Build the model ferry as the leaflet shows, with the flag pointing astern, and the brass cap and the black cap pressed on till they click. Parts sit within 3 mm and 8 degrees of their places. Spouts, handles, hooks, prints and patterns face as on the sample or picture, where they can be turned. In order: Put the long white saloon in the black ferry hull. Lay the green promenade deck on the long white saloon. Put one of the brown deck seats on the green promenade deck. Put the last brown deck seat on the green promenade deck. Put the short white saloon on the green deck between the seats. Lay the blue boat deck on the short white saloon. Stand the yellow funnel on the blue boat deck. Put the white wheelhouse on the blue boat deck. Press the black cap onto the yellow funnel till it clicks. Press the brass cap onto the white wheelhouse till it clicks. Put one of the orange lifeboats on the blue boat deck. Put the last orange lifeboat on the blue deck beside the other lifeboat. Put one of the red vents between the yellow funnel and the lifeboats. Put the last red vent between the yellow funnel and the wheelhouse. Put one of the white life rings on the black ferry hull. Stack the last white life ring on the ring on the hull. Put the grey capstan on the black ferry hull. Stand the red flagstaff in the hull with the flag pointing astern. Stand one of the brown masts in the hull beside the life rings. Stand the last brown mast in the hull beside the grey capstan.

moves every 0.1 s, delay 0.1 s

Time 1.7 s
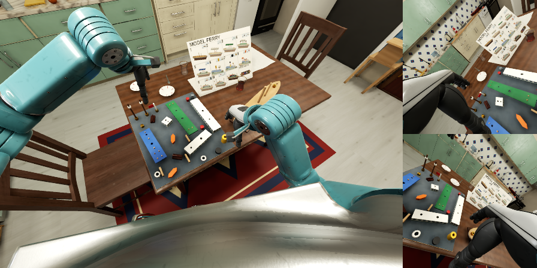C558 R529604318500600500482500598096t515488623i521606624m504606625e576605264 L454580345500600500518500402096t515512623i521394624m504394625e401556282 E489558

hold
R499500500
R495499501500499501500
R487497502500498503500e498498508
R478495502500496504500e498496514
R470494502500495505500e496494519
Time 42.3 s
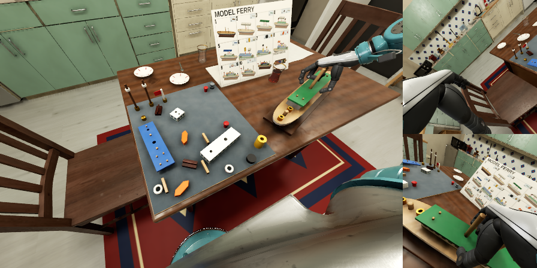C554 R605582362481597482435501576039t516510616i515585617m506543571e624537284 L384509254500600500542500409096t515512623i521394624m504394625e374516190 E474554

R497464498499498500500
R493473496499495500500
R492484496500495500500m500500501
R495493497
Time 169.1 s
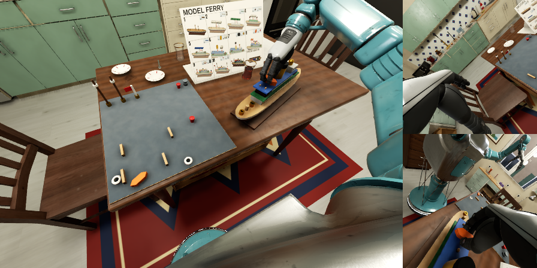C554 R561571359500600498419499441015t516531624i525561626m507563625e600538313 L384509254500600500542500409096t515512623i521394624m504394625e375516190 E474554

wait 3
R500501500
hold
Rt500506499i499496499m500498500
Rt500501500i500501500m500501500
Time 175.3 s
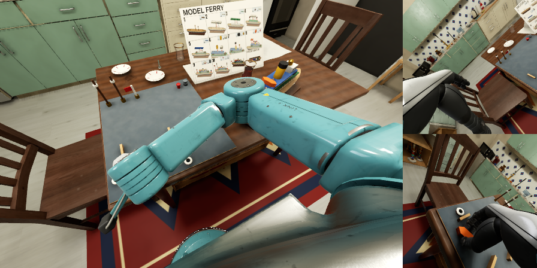C554 R454603284500600500425500566015t515533624i524564625m506563625e527559317 L384509254500600500542500409096t515512623i521394624m504394625e374516190 E474554

hold
hold
R506488504500496500500
R513475509500493500500
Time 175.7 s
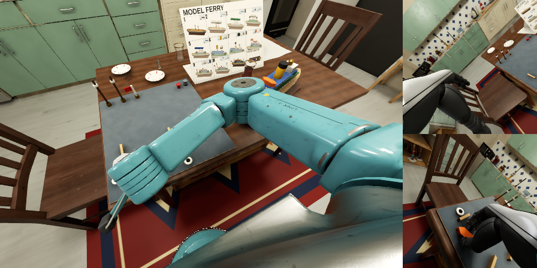C554 R455601284500600500424500565015t515533624i524563625m506563625e528558318 L384509254500600500542500409096t515512623i521394624m504394625e375516190 E474554

R523467516500489500500e533476519
R530465521500485500500e547473521
R534464525500482500500e557473518
R535464525500482500500
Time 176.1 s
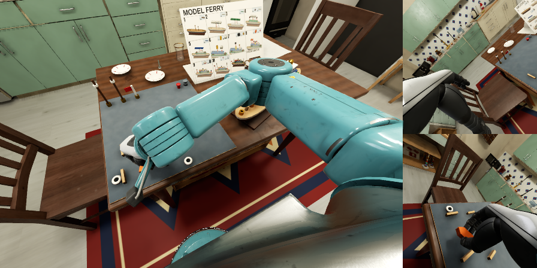C554 R464589291499600501414499551015t515533624i524563625m506563625e539551324 L384509254500600500542500409096t515512623i521394624m504394625e375516190 E474554

R535465525499482500500
R537468526499482500500
R539472528500482500500
R541477530500482499500
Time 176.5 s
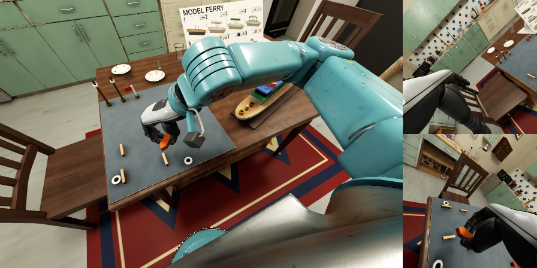C554 R482574303499600500403499524015t515533624i524563625m506563625e572541325 L384509254500600500542500409096t515512623i521394624m504394625e374516190 E474554

R542483531500482499500
R544488532500482500500
R545493532500482500500
R545497532500482499500
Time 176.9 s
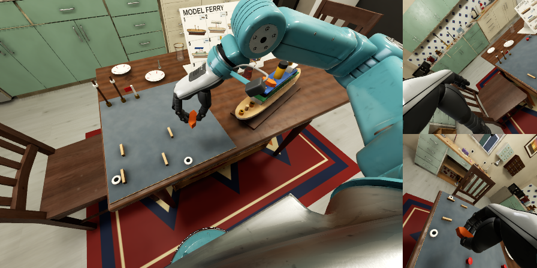C554 R497568314499600500400499502015t515533624i524563625m506563625e589539319 L384509254500600500542500409096t515512623i521394624m504394625e374516190 E474554

R545499532500482499500
R545500532500482500500
R545501533500481500500
R545501533500481499500e511497492
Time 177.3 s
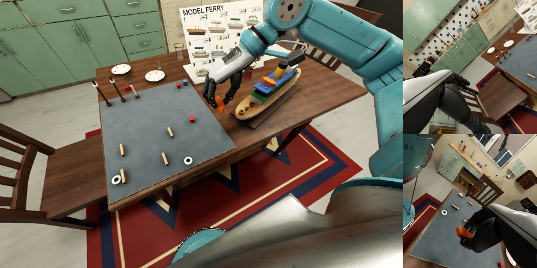C554 R516568327498600499403498477015t515533624i524563625m506563625e602540311 L384509254500600500542500409096t515512623i521394624m504394625e374516190 E474554

R545500532501481499500
R545500532501482499500
R545501532500482499500
R544501532500482499500
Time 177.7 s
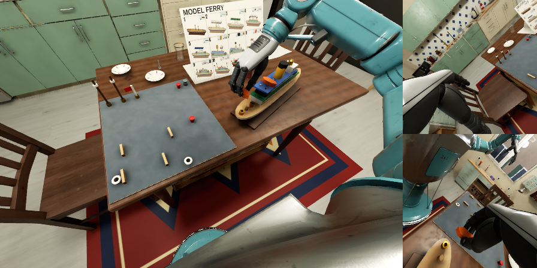C554 R538567342498600499413498450015t515533624i524563625m506563625e605539309 L384509254500600500542500409096t515512623i521394624m504394625e374516190 E474554

R540501530501483499500
R536501526501485499500
R527503519501489499500
R517506513501493498500
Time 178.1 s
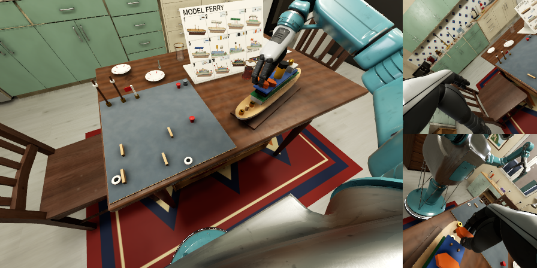C554 R553568352498600499425497434015t515533624i524563625m506563625e600539312 L384509254500600500542500409096t515512623i521394624m504394625e374516190 E474554

R508505507500496498500
hold
hold
Rt500511497
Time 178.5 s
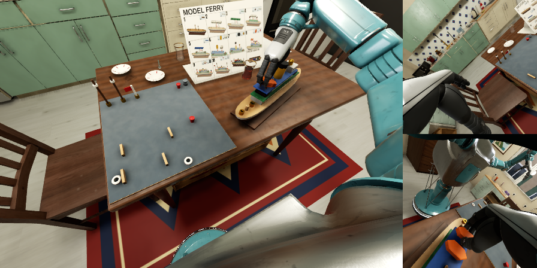C554 R555569354499600498428498431015t515533624i524563625m506563625e599540314 L384509254500600500542500409096t515512623i521394624m504394625e375516190 E474554

hold
hold
R500501500500501499500
R499502501499502499500
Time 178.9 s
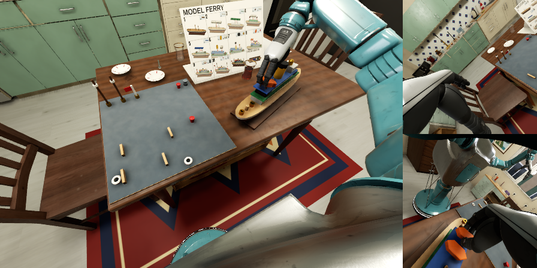C554 R555569354500600499427499431015t514532624i524563625m506563625e599540314 L384509254500600500542500409096t515512623i521394624m504394625e375516190 E474554

R499503501
R500504500499501500500
R501505499
R500505499
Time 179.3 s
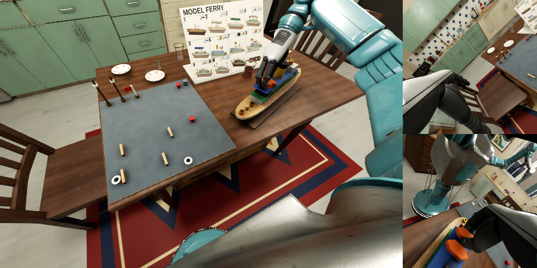C554 R555571354500600497426498433015t514533624i524563625m506563625e599540314 L384509254500600500542500409096t515512623i521394624m504394625e375516190 E474554

R500504500
hold
hold
hold
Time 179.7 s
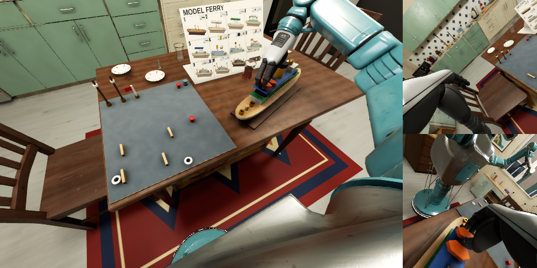C554 R555572354500600497426498433015t514533624i524563625m506563625e599540314 L384509254500600500542500409096t515512623i521394624m504394625e375516190 E474554

Rt501508498i499495499m500495498
Rt500503499i500498499m500498499
Rt500499500i500501500m500501500
Rt500498500i500501500m500501500
Rt500497500i500502500m500502500
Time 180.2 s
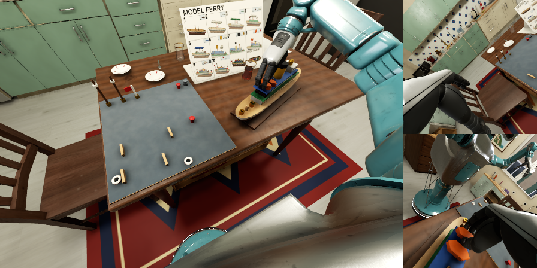C554 R555572354500600497426498433017t514533624i524565626m507565625e599540314 L384509254500600500542500409096t515512623i521394624m504394625e375516190 E474554

Rt500496500i500502500m500502500
hold
Rt500495501
R500498500t500494501
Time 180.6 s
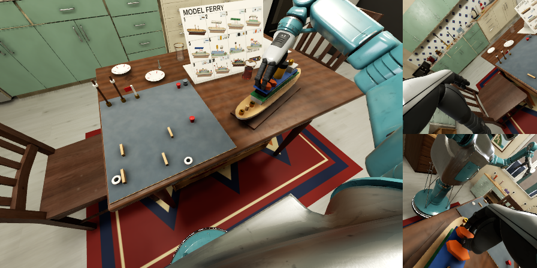C554 R555572354500600497426498433019t514532623i524567626m507567625e599541314 L384509254500600500542500409096t515512623i521394624m504394625e375516190 E474554

R499485500
R494474499500502500500t500492501i500501500m500502500e497489502
R480483495500508500500m500501500e500492500
R466501492500515500500t500498500
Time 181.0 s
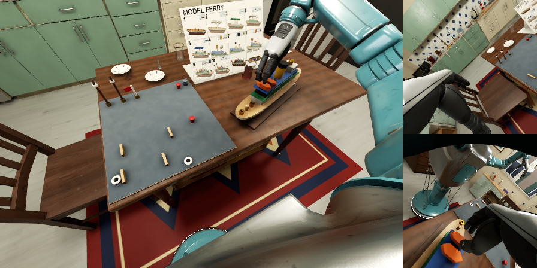C554 R551565353500600498423499436027t514525624i524567626m507568625e598538314 L384509254500600500542500409096t515512623i521394624m504394625e374516190 E474554

R459515491500519500500t501500500
R458519492501520500500t501501500
R458520491501520500500
R458521491500521501500
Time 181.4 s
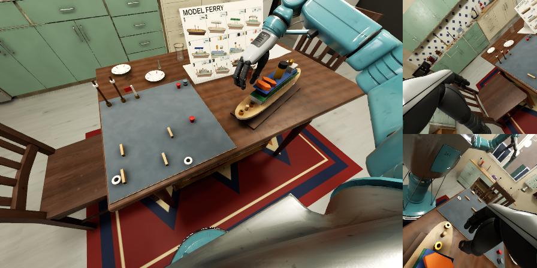C554 R537571350501600498410500456028t515525624i524568626m507568625e600540313 L384509254500600500542500409096t515512623i521394624m504394625e374516190 E474554

R457521491500521501500
R457521491501520501500
R457520490501520501500e494504504
R458520491501520501500
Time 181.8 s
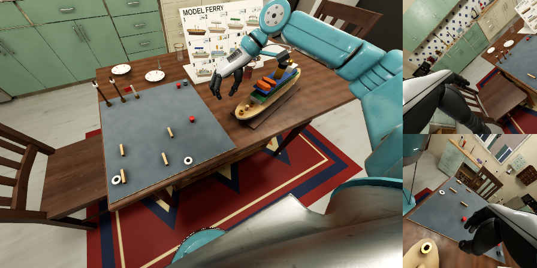C554 R519579347500600499401500484027t515526624i524568626m507568625e599544313 L384509254500600500542500409096t515512623i521394624m504394625e374516190 E474554

R458520491501521500500
R458521491501520500500
R460519491501519501500
R465517492501517501500
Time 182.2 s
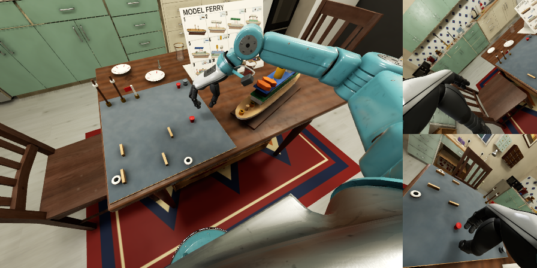C554 R500588343500600500401500516027t515526624i524568626m507568625e591547318 L384509254500600500542500409096t515512623i521394624m504394625e375516190 E474554

R474516494501512501500
R484516497500507500500
R493511499500503500500
hold
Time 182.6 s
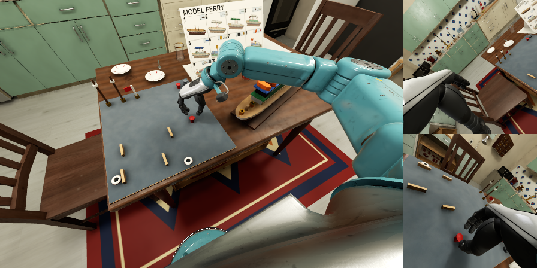C554 R492594341500600500404500528027t515526624i524568626m507568625e586549319 L384509254500600500542500409096t515512623i521394624m504394625e375516190 E474554

hold
hold
hold
R500507500500499500500
R500514499500498500500
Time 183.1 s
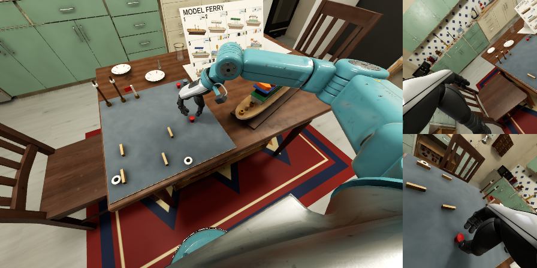C554 R492594341500600500404500528027t515526624i524568626m507568625e586550319 L384509254500600500542500409096t515512623i521394624m504394625e375516190 E474554

R501516499
R501514500t500503500i500496500m500497500
R500512500t500505500i500494500m500495500
R500511500i500494500m500495500
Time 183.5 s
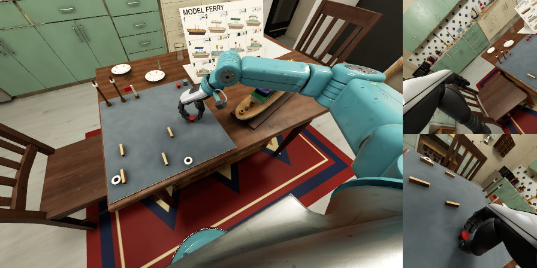C554 R492600341500600500404500526026t515526624i524567626m507568625e586552319 L384509254500600500542500409096t515512623i521394624m504394625e375516190 E474554

R500507500t500504500i500494500m500495500
Rt500504500i500494500m500495500
Rt500504500i500494500m500495500
Rt500504500i500493500m500494500
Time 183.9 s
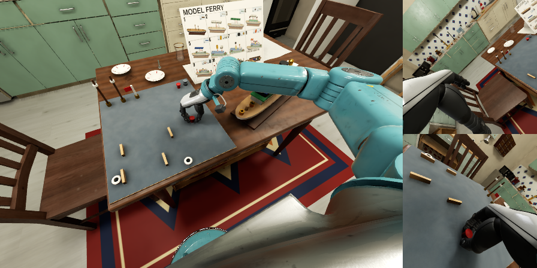C554 R492603341500600500404500526014t515531624i524560626m507561626e586554319 L384509254500600500542500409096t515512623i521394624m504394625e374516190 E474554

Rt500504500i500493500m500494500
Rt500503499i499498499m500499499
Rt501508498i499498498m499498498
Rt501512496i498497498m499496497
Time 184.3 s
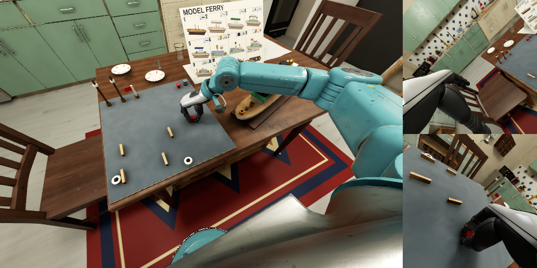C554 R492603341500600500404500526008t515533625i524554626m507558626e586554319 L384509254500600500542500409096t515512623i521394624m504394625e374516190 E474554

Rt501512496i499496498m499494497
Rt501511496i498493498m500493497
hold
Rt500505499i499497499m500496499
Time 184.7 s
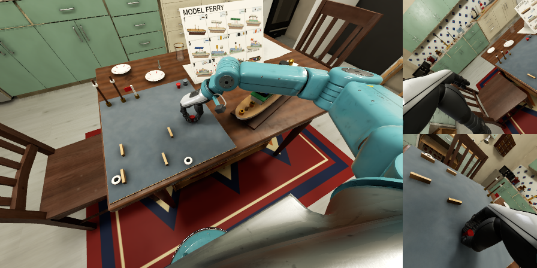C554 R492603341500600500404500526006t516535624i524555626m506558625e586554319 L384509254500600500542500409096t515512623i521394624m504394625e374516190 E474554

Rt500501500i500501500m500501500
Rt500499500i500502500
Rt500499500i500502500m500502500
Rt500498500i500502500m500502500
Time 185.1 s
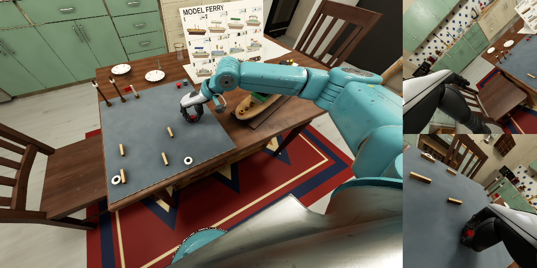C554 R492603341500600500404500526008t515534624i524556626m506559626e586554319 L384509254500600500542500409096t515512623i521394624m504394625e374516190 E474554

Rt500498500i500503500m500503500
Rt500493500i500511500m500508500
Ri500509500m500506500
Rt500496500
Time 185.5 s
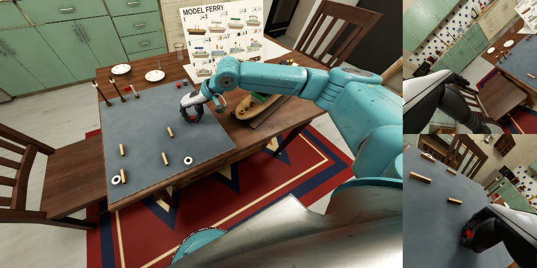C554 R492603341500600500404500526015t515531624i524560626m506562626e586554319 L384509254500600500542500409096t515512623i521394624m504394625e374516190 E474554

hold
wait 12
R500500500500499500500t500505500i500493499m500494499
R501500499500498500500
R501500500500498500500t500505500i500493500m500495500
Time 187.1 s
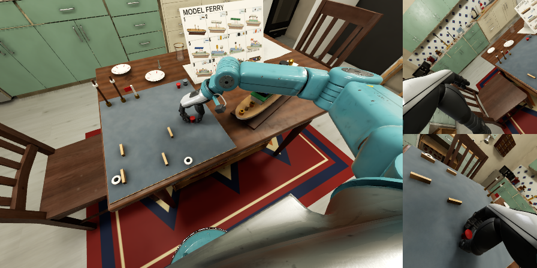C554 R492603341500600500403500525020t515529624i524564626m506564625e586554318 L384509254500600500542500409096t515512623i521394624m504394625e375516190 E474554

Rt500504500i500495500m500496500
R500500500t500504500i500495500m500496500
Rt500504500i500494500m500495500
Rt500499500i500498500m500495500
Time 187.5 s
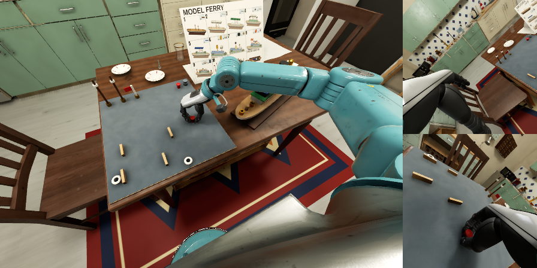C554 R493603341500600500403500524010t515533625i524557626m506559625e586554318 L384509254500600500542500409096t515512623i521394624m504394625e375516190 E474554

Rt500504499i499498499m500499499
Rt501509497i499497498m500498498
Rt501514496i499496498m500497498
Rt501512496i499495498m500496498
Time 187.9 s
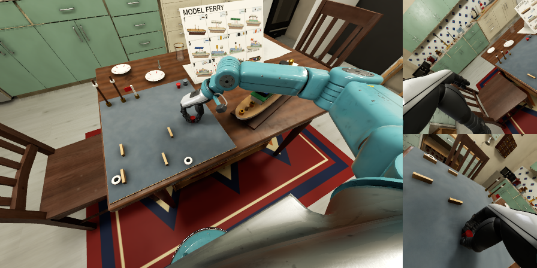C554 R493603341500600500403500524008t515534624i524556625m506558625e586554318 L384509254500600500542500409096t515512623i521394624m504394625e375516190 E474554

Ri498494498m500495498
hold
R502493501500501500500
R507480502500503500500t500510497i499494498e507487500
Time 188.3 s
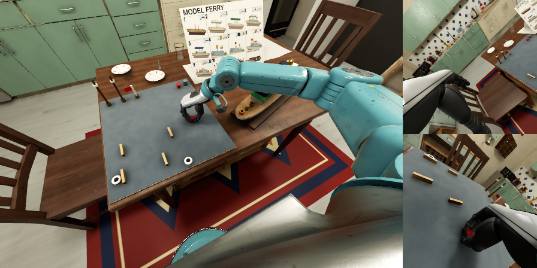C554 R493603341500600500403500524007t516535624i524556625m507558625e586554318 L384509254500600500542500409096t515512623i521394624m504394625e374516190 E474554

R514467505500505500500
R522459507500508500500
R527456508500509500500
R529454509501510500500
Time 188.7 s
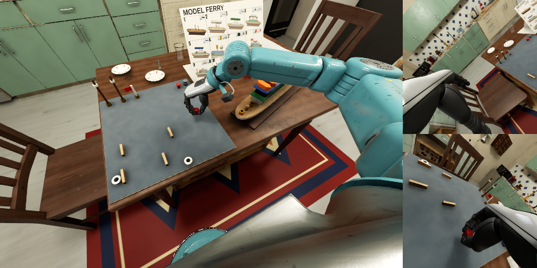C554 R498591343500600500405500531007t515535624i524556625m507558625e591548318 L384509254500600500542500409096t515512623i521394624m504394625e375516190 E474554

R530455510501510500500
R533458511500510500500
R538465512500510500500
R544473513500511499500
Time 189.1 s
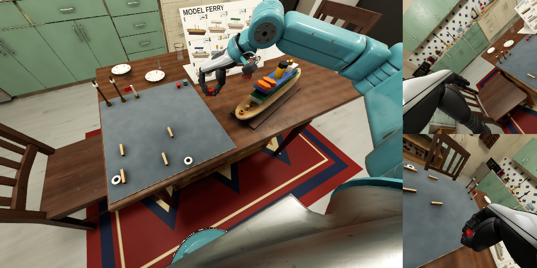C554 R513571347499600501411499546007t515535624i524556625m507558625e602539311 L384509254500600500542500409096t515512623i521394624m504394625e375516190 E474554

R548483515500511499500
R550491516500510500500
R552497517501510500500
R553499517501510499500
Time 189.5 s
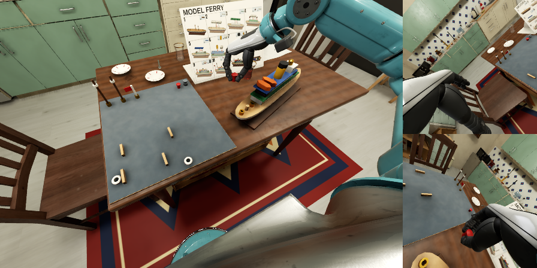C554 R533564353500600502419499559007t515535624i524556625m507558625e613536301 L384509254500600500542500409096t515512623i521394624m504394625e374516190 E474554

R552500517500510499500
R551500516500510500500
R549502515501510500500
R544503514501509499500
